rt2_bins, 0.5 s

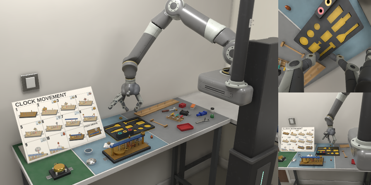R 549 296 973, 6 -6 -100, 70 71 0, 31, tips 0 -28 176, 30 125 157, 0 26 178, -30 125 157. Camera -691 1082 1599, 78 -53 -34, -56 -83 0

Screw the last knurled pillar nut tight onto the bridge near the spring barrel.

0 170 131 117 126 125 198 202 128 128 128 128 128 128 128 128 128 128 128 128
